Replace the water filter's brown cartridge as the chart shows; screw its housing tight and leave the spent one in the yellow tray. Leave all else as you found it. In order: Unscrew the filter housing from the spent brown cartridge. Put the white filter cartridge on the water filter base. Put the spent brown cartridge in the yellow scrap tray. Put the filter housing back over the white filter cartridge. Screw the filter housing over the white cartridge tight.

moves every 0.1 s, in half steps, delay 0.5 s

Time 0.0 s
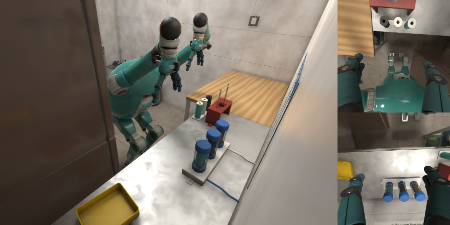C531 R504571404500600501561499579126t500425646i512574647m488574647e495547469 L544567496500600500440500420126t500575645i512426647m488426647e562544559

hold
R500494500 L500496500
R499482501e496484502 L499484501e499488499
R496468502e493468504 L497468503e496472502
R496456502499500499500e490456502 L496454502499500499500e492458503
R499448501e487454496 L497448500e487452502
R500448500e487454496 L500448500e486452503
R501456499e490456496 L500456500e490456502
R501458499e491458497 L500458500e490456502
R500458500e491458497 L501458499e492458503
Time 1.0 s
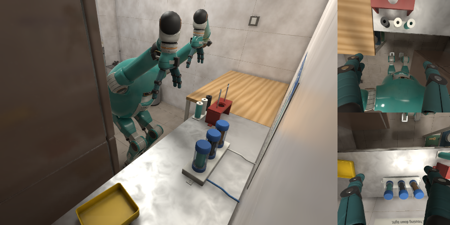C531 R504564404500600500561499579126t500425646i512574647m488574647e493541469 L543561496500600500440500420126t500575645i512426647m488426647e561538559

R500460500e492458500 L500460500e493460502
R500460500e493458499 L500462500e493460502
R500458500e491458497 L500458500e493458502
R501460499e491458497 L501458499e493458502
R503464500e496460499 L501464499e497462500
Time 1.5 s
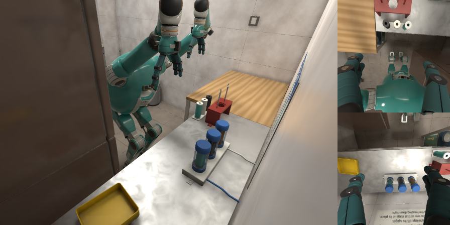C531 R504551404500600500561499579126t500425646i512574647m488574647e490529469 L543548496500600500440500420126t500575645i512426647m488426647e558526560

R501476499e499466501 L504476498e500468503
R503492497501500501500e501482501 L504492498501500501500e501484501
hold
hold
hold
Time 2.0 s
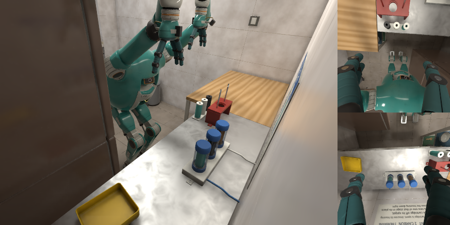C531 R504540404500600500561499579126t500425646i512574647m488574647e488517468 L543537496500600500440500420126t500575645i512426647m488426647e556515560

R499496501
hold
hold
R500500500
hold
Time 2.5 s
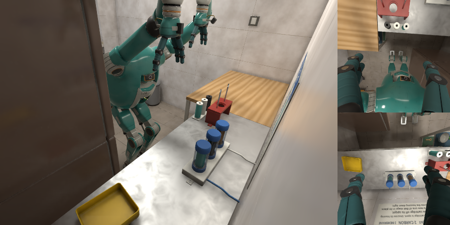C531 R504540404500600501561499579126t500425646i512574647m488574647e488515468 L544536496499600500440500420126t500575645i512426647m488426647e556513560

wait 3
B507500500
B521501501
B537502503
B548502504
B552502503
B548502503
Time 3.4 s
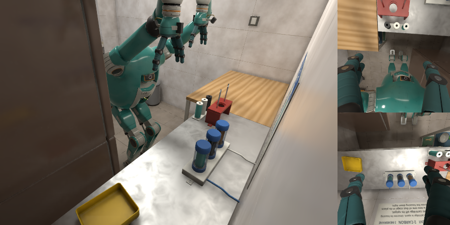C531 R504539404500600501561499579126t500425646i512574647m488574647e489515468 L544536496500600500440500420126t500575645i512426647m488426647e557513560

B538501502
B522501501
hold
hold
hold
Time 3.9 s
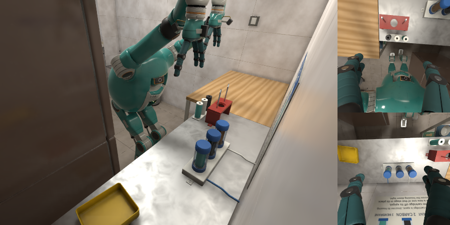C531 R527540390500600501560499580126t500425646i512574647m488574647e509515455 L565536483499600501441500420126t500575645i512426647m488426647e576513548

hold
hold
hold
hold
hold
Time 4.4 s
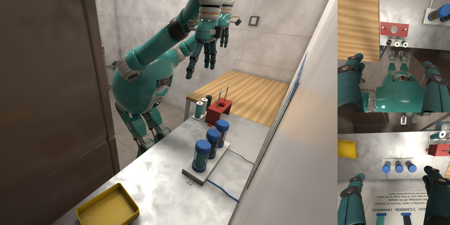C531 R530539388500600501560499580126t500425646i512574647m488574647e514515452 L569536481500600500441500420126t500575645i512426647m488426647e581513545

hold
hold
B503498500
B513493500
B528486500
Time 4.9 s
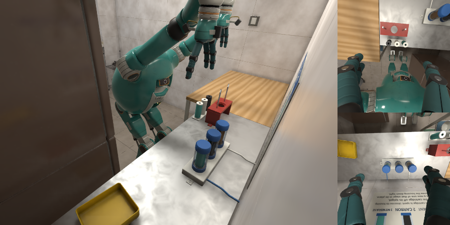C531 R531540388500600501560499580126t500425646i512574647m488574647e514515452 L569536480500600500441500419126t500575645i512426647m488426647e581513545

B540481500
B544479500
B539481500
B527486500
B512494500
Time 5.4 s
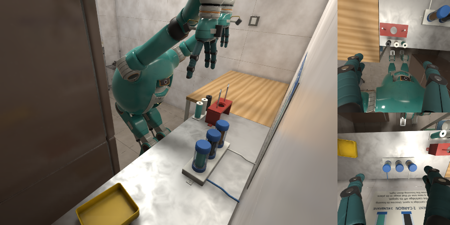C531 R533539384500600500560500580126t500425646i512574647m488574647e517515446 L571535476500600500441500419126t500575645i512426647m488426647e584513539

hold
hold
hold
hold
hold
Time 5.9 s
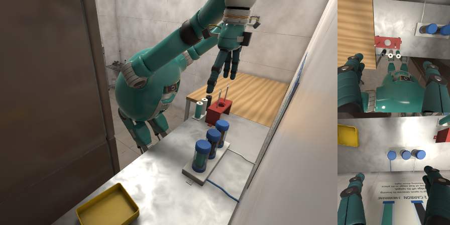C531 R543540364500600502560499580126t500425646i512574647m488574647e526515429 L581536457499600501441500419126t500575645i512426647m488426647e592513522

hold
hold
hold
hold
R487510490500490500500t500504500i500496500m500496500 L497510486500514500500t500496500i500504500m500504500
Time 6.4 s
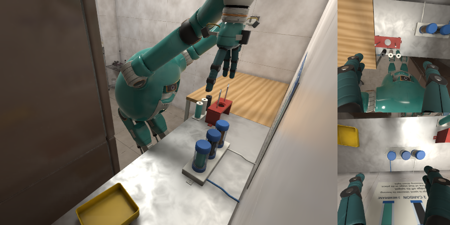C531 R542540366500600501560499580126t500425646i512574647m488574647e525515430 L581536458500600500441500419126t500575645i512426647m488426647e592513523

R473518480500478500500t500512500i500488500m500488500 L494520472500532500500t500488500i500512500m500512500
R455530466500466500500 L490532455500548500500t500488500i500512500m500512500
R443538455500456500500t500510499i500489499m500489499 L488540440500562500500t500490500i500511500m500511500
R433546448499448501500t500507499i500490499m500490499 L485550428500576500500t500493500i500511500m500511500
R426550444499442501500t500506500i500489500m500489500 L484556421500584500500t500494500i500511500m500511500e492530432
R425552443500440500500t500506500i500488500m500488500e476488467 L483558418500588500500t500494500i500511500m500511500e483520437
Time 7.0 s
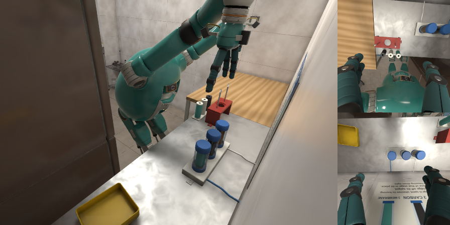C531 R540541365500600501556499583126t500427646i512571647m488571647e525515429 L580537456500600500435500424126t500573646i512428647m488428647e593514520

R423550441500440500500t500506500i500487500m500487500e472484463 L482558417500590500500t500494500i500511500m500511500e475520436
R422550443499440501500t500508500i500488500m500488500e479498455 L481558419499590499500t500493500i500511500m500511500
R423554441499438501500t500508500i500488500m500488500e487514449 L482558417497590500500t500492500i500504500m500504500
R425552443499438501500t500509500i500489500m500489500e488524442 L485558417499590501500t500491500i500505500m500505500
R425552443499440501500t500509500i500495500m500495500e481520441 L483558418500590500500t500491500
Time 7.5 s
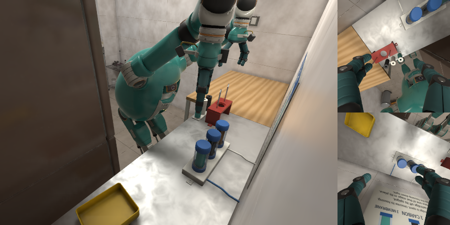C531 R523553352500600501514499599094t500442645i512553646m488553646e522514422 L576550439500600501402500480093t500558646i512447647m488447647e591521504

R428550446500444500500t500509500i500495500m500495500e480524440 L482556426500584500500t500499500i500504500m500504500
R432544450499446499500t500509500e476520444 L484546433499576499500t500488498i500513498m500513498
R444538458497454500500t500503500i500497500m500497500e472512454 L490540444499564499500t500497500i500500499m500500499
R457530467499464501500t500514498i500488498m500488498 L490532455499550501500t500489498i500506499m500506499
R468520478500476500500t500505500i500499500m500499500 L493522469499536501500t500503500i500494501m500494501
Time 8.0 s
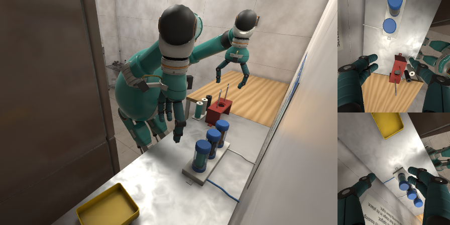C531 R502567337499600501458499591065t500453646i512536647m488536647e516517408 L571566417499600501419499559072t500547646i512458647m488458647e582531484

R480512486500484500500t500512498i500493499m500493499 L495514482499522499500t500503500
R491506495t500498501i500505501m500505501 L498506490499510499500
R499502499 L500502497
hold
Ri500503500m500503500
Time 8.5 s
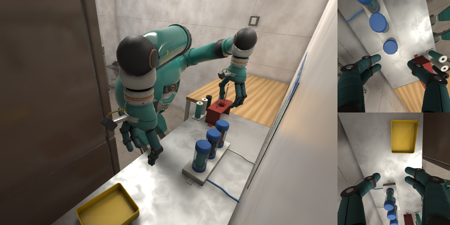C531 R487577325500600500425500566044t500466645i512528646m488528646e509520396 L568577401499600501466499594055t500537645i512465646m488464646e571538472

hold
hold
hold
L500516500500506500500
L500532497500512500500
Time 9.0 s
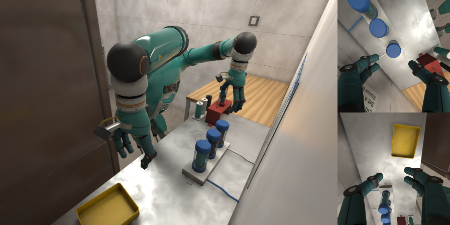C531 R485578324500600500422500563048t500467646i512532647m488532647e508520395 L567578399500600500473500596064t500541645i512460647m488460647e570539471

L500552497500518500500
L500562497500522500500
L501568499500520500500
L501566499500514500500
L500556500500510500500
L500542500t500496500i500504500m500504500
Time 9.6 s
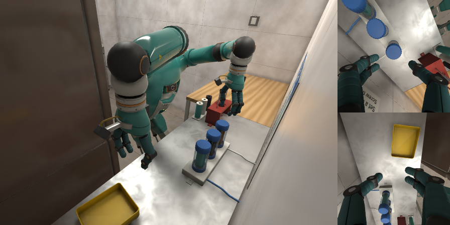C531 R485578324500600500422500563049t500467646i512532646m488533646e508520395 L567584399500600500481500598064t500541645i512460647m488460647e573542472

L500532500500502500500t500495500i500505500m500505500
L500524500500502500500t500495500i500505500m500505500
Lt500495500i500505500m500505500
L500504500t500501500i500505500m500505500
Lt500501500i500505500m500505500
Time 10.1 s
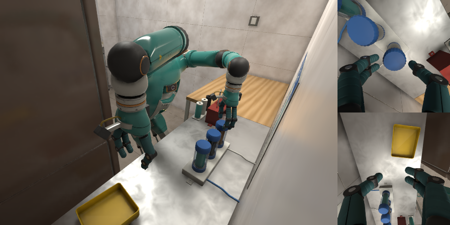C531 R485578324500600500422500563049t500467646i512532646m488533646e508520395 L567600399500600500493500600063t500541645i512460647m488460647e578550472

Li500505500m500505500
Li500501500m500506500
Lt500494499i500505499m500505499
Lt500479495i500515496m500514496
Lt500467489i500525492m500524492
L500498500500496500500t500464488i500528491m500527491
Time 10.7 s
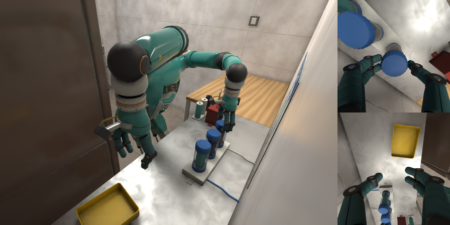C531 R485578324500600500422500563049t500467646i512532646m488533646e508520395 L567604399500600500494500600052t500538645i512468647m488469647e579552472

L500498500500472500500t500464487i500529490m500528490
L500498500500444500500
L500498500500416500500
L500498500500396500500
L499496499500388500500
L499496499499386499500
L499498499499386499500
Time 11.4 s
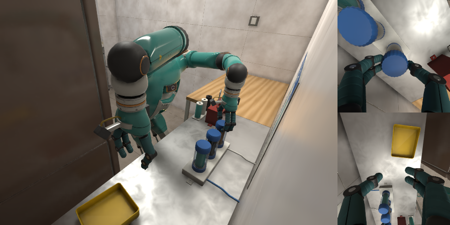C531 R485578324500600500422500563049t500467646i512532646m488533646e508520395 L567604399500600500475500597047t500535645i512470646m488471646e579552472

L499496499500386500500
L500496497499386501500e496486499
L498496496499386499500
L498496496499386499500
L498496496499388499500
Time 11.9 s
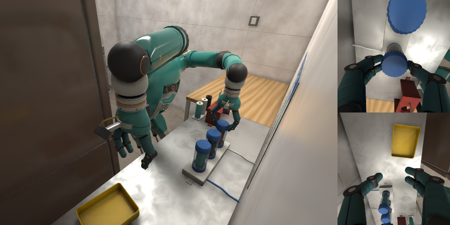C531 R485578324500600500422500563049t500467646i512532646m488533646e508520395 L567604399500600500405500531047t500535645i512470646m488471646e579550473

L498496496499388499500
L500496494499386499500
L501496496497386500500
L501496496497386500500
L501496496500386500500
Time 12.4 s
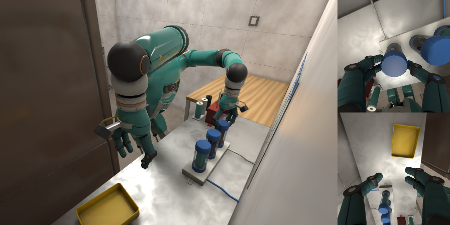C531 R485578324500600500422500563049t500467646i512532646m488533646e508520395 L567603399500600501426500433047t500534645i512470646m488470646e578548473

L501496496500386500500
L501496496499388499500e492482500
L501496496499388499500
L501496496499386499500
L501496496499386499500
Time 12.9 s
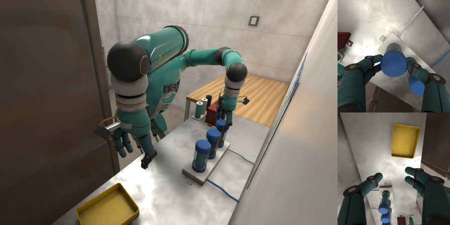C531 R485578324500600500422500563049t500467646i512532646m488533646e508520395 L567603399500600501521501402047t500534645i512469646m488470646e577546473

L501496496499386499500
L503496497499386499500
L503496497499388499500
L501496499499388499500
L500496497499386499500
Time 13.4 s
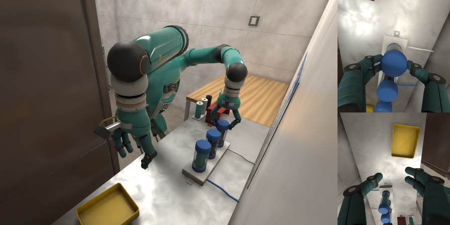C531 R485578324500600500422500563049t500467646i512532646m488533646e508520395 L567603399500600501595500469047t500534645i512469646m488470646e575542473

L500496497500390500500t500473492i500523494m500522494
L500496497500414500500t500491499i500508499m500508499
L500496497499442499500t500501500i500499500m500499500e489486500
L500496500499470499500t500502500i500498500m500498500
L500498500500492500500t500502500i500496500m500496500
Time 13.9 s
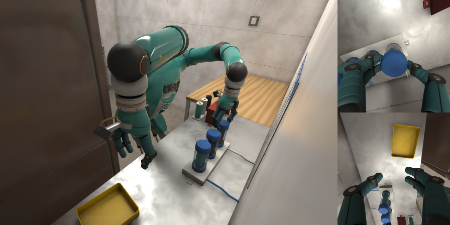C531 R485578324500600500422500563049t500467646i512533646m488533646e508520395 L567603399500600500574500567047t500534645i512470646m488470646e574540473

L500498500500514500500t500503500i500496500m500496500
L500500500500536500500t500503500i500494500m500494500
L500500500500568500500t500503500
L500502500500596500500t500500501
L500502500500610500500t500499500m500498500
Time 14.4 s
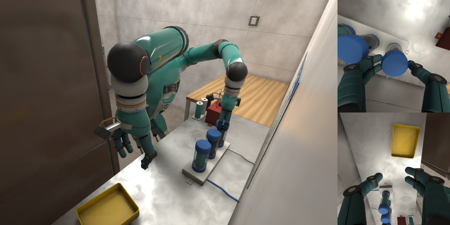C531 R485578324500600500422500563049t500467646i512532646m488533646e508520395 L567602399500600500536500593053t500538645i512467647m488468647e572537473

L501500501501612499500
L501500501501612499500t500499500
L500500500500612500500
L501500499500614500500
L500500500500614500500
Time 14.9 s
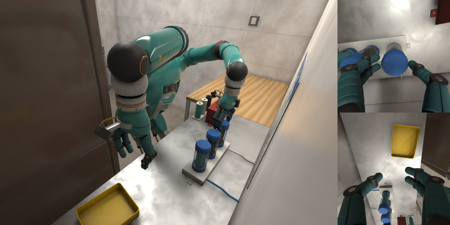C531 R485578324500600500422500563049t500467646i512532646m488533646e508520395 L567602399500600500586501550061t500541646i512462647m488462647e574540473

L500502500501612499500
L500500500501612499500
L499500499500614500500
L500500500501614501500
L501500501500612500500
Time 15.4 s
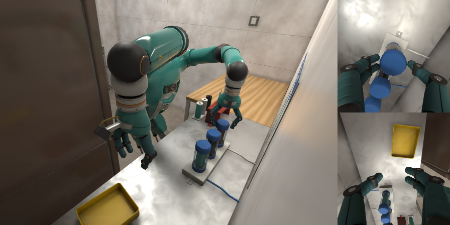C531 R485578324500600500422500563049t500467646i512532646m488533646e508520395 L567602399500600500587500450060t500540646i512462647m488462647e576543473

L500500500500612500500
L500500500500612500500
L500500500500614500500
L500500500500614500500e501500501
L500500500500612500500
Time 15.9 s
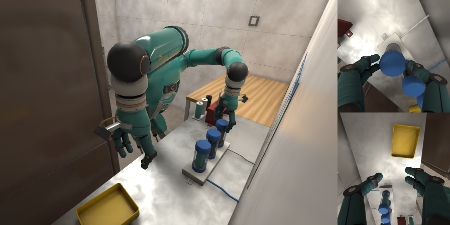C531 R485578324500600500422500563049t500467646i512533646m488533646e508520395 L567602399500600500501500400060t500540646i512462647m488462647e577546473

L500500500500612500500
L500502500500612500500
L500500500500614500500
L500500500501614499500
L500500500500612500500
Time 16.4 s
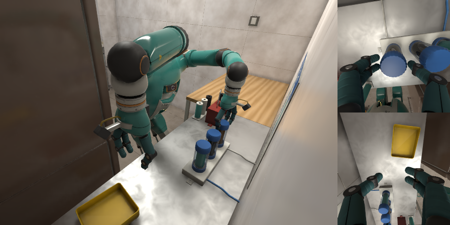C531 R485578324500600500422500563049t500467646i512532646m488533646e508520395 L567602399500600500414500449060t500540646i512462647m488462647e578548473

L500500500500610500500t500496500i500504500m500504500
L500500500500594500500t500495500i500505500m500505500
L500500500500572500500t500495500i500505500m500505500
L500500500500540500500t500500499i500505500m500505500
Lt500501500i500505500m500505500
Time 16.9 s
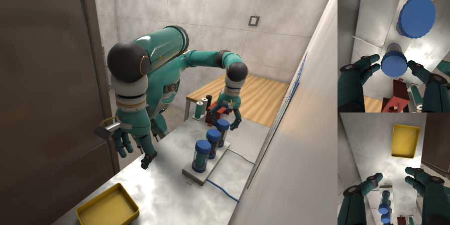C531 R485578324500600500422500563049t500467646i512532646m488533646e508520395 L567602399500600500413500549060t500540646i512462647m488462647e578550473

Li500505500m500505500
Li500505500m500500499
Lt500494499i500504499m500504499
Lt500479495i500514496m500515496
L501500501500496500500t500467490i500523493m500525493
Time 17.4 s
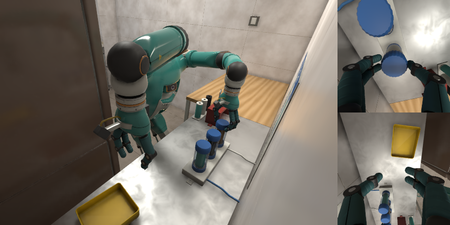C531 R485578324500600500422500563049t500467646i512532646m488533646e508520395 L567602399500600500451500587053t500538645i512468647m488468647e579551473

L501500501500474500500t500464487i500527491m500528491
L500500500500446500500t500464487i500528491m500529491
L500498500500418500500
L500498500500398500500
L500498500500390500500
L500498500500388500500
L499498499500386500500
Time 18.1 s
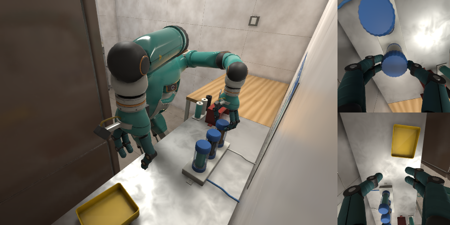C531 R485578324500600500422500563049t500467646i512532646m488533646e508520395 L567602399500600500440500580047t500535645i512471646m488470646e579551473

L499498499500386500500e494486503
L499498499499388501500
L499498499499388501500
L497498497500388500500
L497498497499388499500
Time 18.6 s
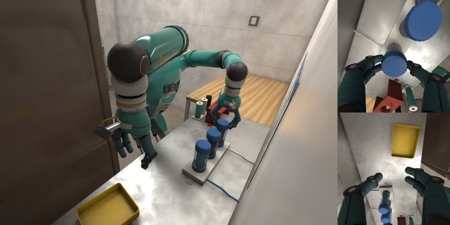C531 R485578324500600500422500563049t500467646i512532646m488533646e508520395 L567602399500600500400500497047t500535645i512471646m488470646e578549473

L498498496499388499500
L498498496499388501500
L498498496497388500500
L498498496497388500500i500530490m500530490
L498498496499388499500
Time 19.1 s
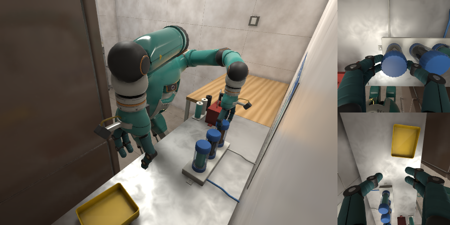C531 R485578324500600500422500563049t500467646i512532646m488533646e508520395 L567602399500600501452501412047t500534645i512470646m488469646e577546473

L500498494499388499500
L500498494497388500500e492482500
L500498494497388500500
L500498494499386499500
L501498496499386499500
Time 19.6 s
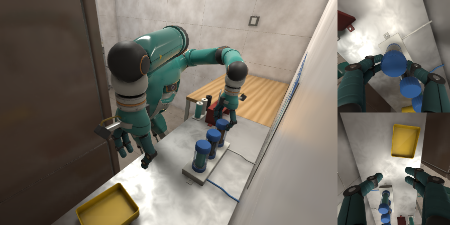C531 R485578324500600500422500563049t500467646i512532646m488533646e508520395 L567602399500600501552501414047t500534645i512470647m488469646e576544473

L501498496499388499500
L501498496499388499500
L501498496500388497500
L501498496499392499500t500473492i500522494m500523494
L501498496499414499500t500491499i500508499m500508499
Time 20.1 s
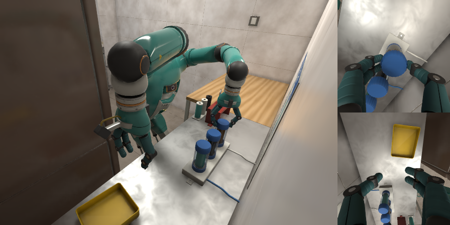C531 R485578324500600500422500563049t500467646i512533646m488533646e508520395 L567602399499600501600501501047t500534645i512470647m488469646e575541473

L503498497500442500500t500501500i500499500m500499500
L503498497501470499500t500501500i500497500m500498500
L501500499501492499500t500502500i500496500m500496500
L500500500500514500500t500502500i500496500m500496500
L500500500500536500500t500504500i500493500m500494500
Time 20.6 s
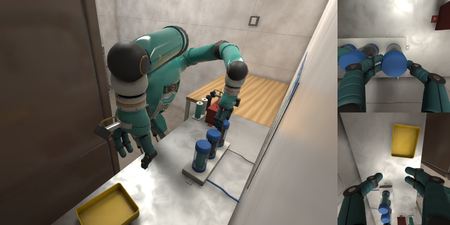C531 R485578324500600500422500563049t500467646i512532646m488533646e508520395 L567602399499600500553500585047t500535645i512471647m488470646e573538474

L500500500500568500500
L500500500500596500500t500501500i500496500
L501500501500610500500t500499500
L501500501500612500500
L500500500500614500500
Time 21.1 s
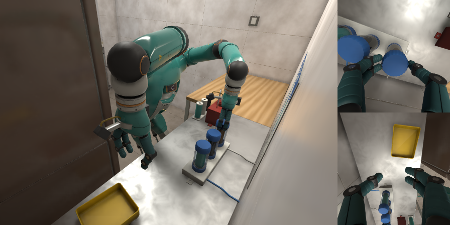C531 R485578324500600500422500563049t500467646i512533646m488533646e508520395 L567601399500600500542500591056t500539645i512466647m488466647e573538473

L500500500500614500500t500499500
L500502500500612500500
L500500500500612500500
L500500500501612499500
L500500500500614500500
